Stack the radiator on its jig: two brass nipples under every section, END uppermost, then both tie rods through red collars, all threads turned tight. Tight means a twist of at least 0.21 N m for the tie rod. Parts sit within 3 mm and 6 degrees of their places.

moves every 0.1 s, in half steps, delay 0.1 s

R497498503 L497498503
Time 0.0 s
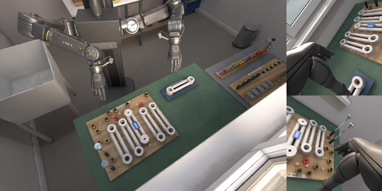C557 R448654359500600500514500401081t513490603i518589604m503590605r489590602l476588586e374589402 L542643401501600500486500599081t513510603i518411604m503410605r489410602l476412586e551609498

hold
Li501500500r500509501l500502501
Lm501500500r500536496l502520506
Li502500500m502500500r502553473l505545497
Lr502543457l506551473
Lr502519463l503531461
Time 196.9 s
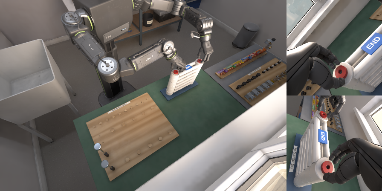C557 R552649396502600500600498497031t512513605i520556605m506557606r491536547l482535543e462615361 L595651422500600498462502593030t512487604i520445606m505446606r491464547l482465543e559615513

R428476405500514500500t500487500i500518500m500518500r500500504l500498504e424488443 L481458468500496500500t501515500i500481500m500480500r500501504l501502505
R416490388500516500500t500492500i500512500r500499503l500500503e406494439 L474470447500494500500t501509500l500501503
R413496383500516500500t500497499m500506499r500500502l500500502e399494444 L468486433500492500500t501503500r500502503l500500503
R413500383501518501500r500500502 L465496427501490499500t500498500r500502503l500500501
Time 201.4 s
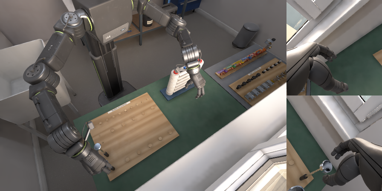C557 R463651270501600501578500438046t512511604i520570606m506568605r492534556l482533550e400608343 L566645354500600500437500577062t513498604i520424606m505424606r492466555l482468550e548612448

Rt500504500i500495500m500495500
Rt500504500i500495500m500495500
R501498504i500494500m500495500
R501498504t500503500i500494500m500495500
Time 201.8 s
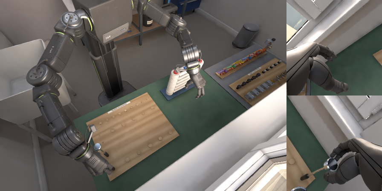C557 R463656269501600500578499438035t512516604i520564606m506562605r492534556l482533550e400610343 L566645354500600500437500577062t513498604i520424606m505424606r492466555l482468550e548612448

Rt500503500i500494500m500495500
Rt500503500i500494500m500495500
Rt500499500i500494500m499500500
Rt500501500i500498500m500499500
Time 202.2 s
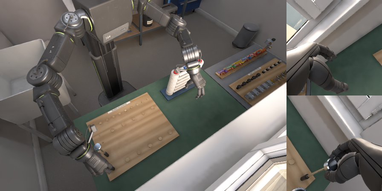C557 R463656269501600500578499438027t512518604i520557606m506557605r492534556l482533550e400610343 L566645354500600500437500577062t513498604i520424606m505424606r492466555l482467550e548612448

Rt501509499i499497499m500497499r500500499l501500499
Rt502517496i499494497m500493497r500500497l501500498
Rt502515497i499494498m500494498
Rt501514497i499492498m500493498l501500498
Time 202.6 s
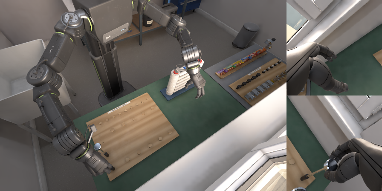C557 R463656269501600500578499438024t512519604i520556605m505556605r492534554l482533549e400610343 L566645354500600500437500577062t513498604i520424606m505424606r492466555l482468550e548612448

R499492504t501514497r500500498l501500498
R499472504i499491498m499492498r500500498
R500444503t502515496m499492497r500500498l500500498
R501406504t502516496r500500498l500500498
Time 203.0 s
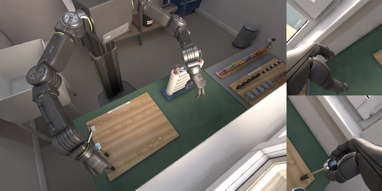C557 R463654269501600500578500438023t512519604i520555606m505555605r492534551l483533547e400609343 L566645354500600500437500577062t513498604i520424606m505424606r492466555l482468550e548612448

R502380507t502517495r500500498
R505370515500496500500t502519495i498490497m500492497r500500498l500501498
R512378531500492500500t502520494m500491496r500501498
R528414563500480500500e490468499
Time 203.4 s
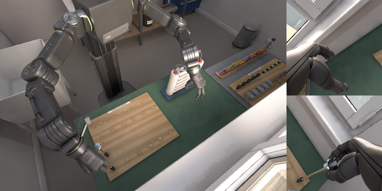C557 R464635270501600500579499439023t512520604i520555606m505555605r492533549l482533544e400604343 L566645354500600500437500577062t513498604i520424606m505424606r492466555l482468550e548612448

R544452595500468500500l500501499
R554482619500460500500r500501499
R559494629501456501500
R559498632501456501500
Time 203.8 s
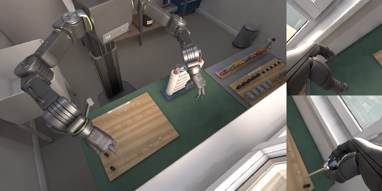C557 R471627285501600500589499454023t513520604i520555606m505555605r492535548l482535543e396600343 L566645354500600500437500577062t513498604i520424606m505424606r492466555l482467550e548612448

R560498630503456500500
R562500632501456499500m500491497r499501499
R562500632501456499500
R562500632501456499500
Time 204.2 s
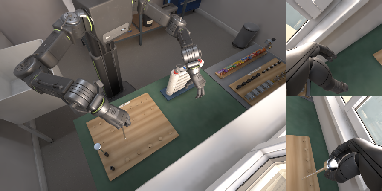C557 R481627307500600500597500477023t513520604i520555606m505555605r492535547l482535543e394601344 L566645354500600500437500577062t513498604i520424606m505424606r492466555l482468550e548612448

R560500630503456500500e528502494
R560498630503456500500
R562498632500456500500
R562498632500456500500
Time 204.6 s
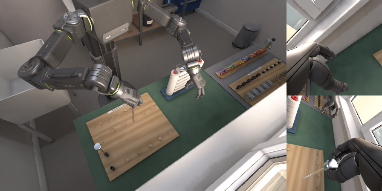C557 R492627328500600500600500503023t513520604i520555606m505555605r491536547l482535543e398602343 L566645354500600500437500577062t513498604i520424606m505424606r492466555l482468550e548612448

R562498632500456500500
R560498630501458499500
R559498626501458499500
R550498609501464499500e571496499
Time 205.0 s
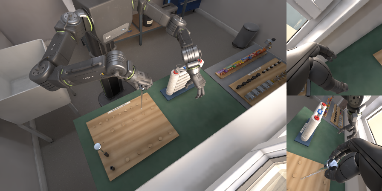C557 R502627349500600500596500527023t513520604i520555606m505555605r491536547l482535543e408604342 L566645354500600500437500577062t513498604i520424606m505424606r492466555l482468550e548612448

R538498587500472500500e554484499
R522498555500482500500e531482499
R509498528
hold
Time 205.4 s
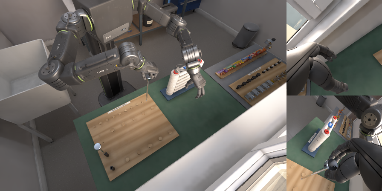C557 R509627363500600500591500542023t513520604i520555606m505555605r491536547l482535543e417602341 L566645354500600500437500577062t513498604i520424606m505424606r492466555l482467550e548612448

hold
hold
R500498503
B500499497
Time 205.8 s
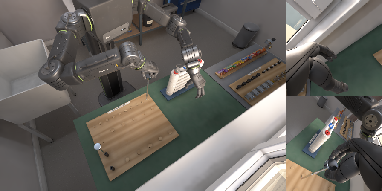C557 R509627363500600500590500543023t513520604i520555606m505555605r491536547l482535543e417602341 L566645354500600500437500577062t513498604i520424606m505424606r492466555l482468550e548612448

B500497488
B501494475
B501491462
B501488451
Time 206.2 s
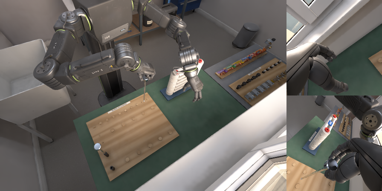C557 R503627359500600500592500538023t513520604i520555606m505555605r491536547l482535543e412602341 L560645347500600500441500580062t513498604i520424606m505424606r492466555l482467550e547612443

B501486441
B501484433
B501483427
B501482424
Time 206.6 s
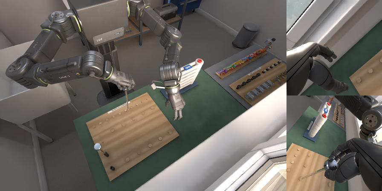C557 R477627344500600500598500521023t513520604i520555606m505555605r491536547l482535543e387602343 L531645322500600500456500590062t513498604i520424606m505424606r492466555l482468550e537612421

L499498504 B501481424
B501482425
B501483429
B501485436
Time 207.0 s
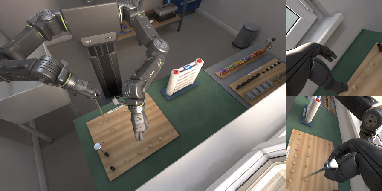C557 R443627333500600500600500498023t513520604i520555606m505555605r491536547l482535543e355602352 L490645299500600500478500597062t513498604i520424606m505424606r492466555l482467550e519612394

B501486445
B501489454
B501492466
B500495479
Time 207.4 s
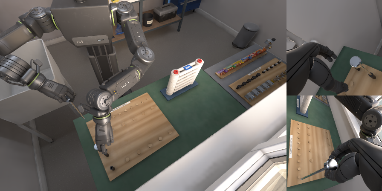C557 R418627330500600500598499483023t513520604i520555606m505555605r491536547l482535543e333602364 L459645289500600500493500600062t513498604i520424606m505424606r492466555l482468550e501612377

hold
hold
hold
hold
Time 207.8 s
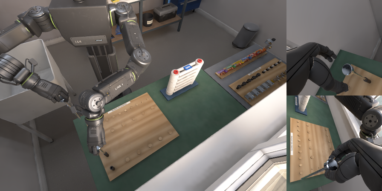C557 R414627330500600500598500480023t513520604i520555606m505555605r491536547l482535543e328602367 L455645288500600500495500600062t513498604i520424606m505424606r492466555l482468550e497612374

hold
hold
hold
hold
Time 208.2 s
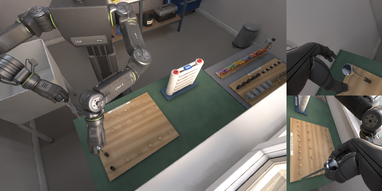C557 R414627330500600500598500480023t513520604i520555606m505555605r491536547l482535543e328602367 L455645288500600500495500600062t513498604i520424606m505424606r492466555l482468550e497612374

Li500499500
Lt500495500i500503500m500505500
L499502501
L491520497t500495500m500505500e486500495
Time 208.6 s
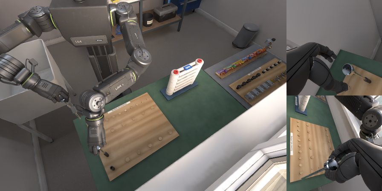C557 R414627330500600500598500480023t513520604i520555606m505555605r491536547l482535543e328602367 L455645288500600500495500600058t513496605i520425606m505426606r492466555l482468550e497612374

L484540493t500495500i500503500m500505500e479500493
L484552493t500495500i500503500m500505500e479506496
L491550497t500496500i500503500m500505500
L499534501499500499500t500496500i500504500m500506500
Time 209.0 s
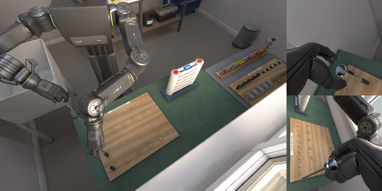C557 R414627330500600500598500480023t513520604i520555606m505555605r491536547l482535543e328602367 L453652287500600500495500600047t513490605i520429606m505432606r492466555l482468550e495612374

L501518504t500496500m500506500
Lt500496500i500504500m500506500
Lt500496500i500505500m500506500
Lt500496500i500506500m500506500
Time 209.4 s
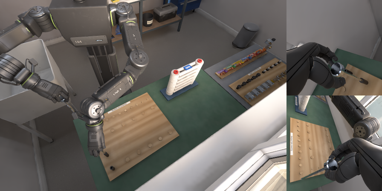C557 R414627330500600500598500480023t513520604i520555606m505555605r491536547l482535543e328602367 L452656287501600500495500600037t513486605i520433606m505440606r492466555l482468550e494614374

Lt500496500i500506500m500506500
Lt500496500i500506500m500506500
Lt499500500i500507500m500501500
Li500507500
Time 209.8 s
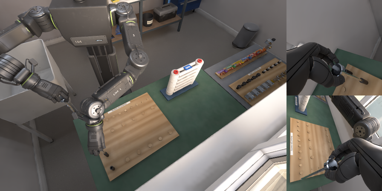C557 R414627330500600500598500480023t513520604i520555606m505555605r491536547l482535543e328602367 L452656287501600500495500600027t513483605i520441606m505445606r492466555l482468550e494614374

Li500507500m500500499
Li500507500
Lt501493499i499503499m500504499l500500499
Lt502485497i499506497m500508497r500500498l501500498
